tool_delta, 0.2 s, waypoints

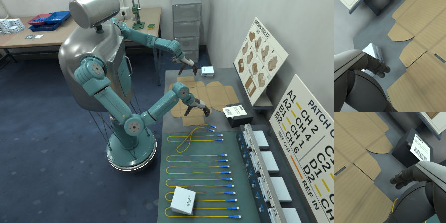R 112 765 679, -8 100 -1, 100 8 5, 96, tips 15 -12 123, 21 106 124, 4 106 125. L 94 766 1083, -8 100 0, -100 -8 -4, 96, tips 15 12 123, 21 -106 124, 4 -106 125. Base. Camera 1621, -5 73 68, 100 7 0

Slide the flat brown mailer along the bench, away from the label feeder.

R499501507500500500500t500500500 L500499506 B500500500
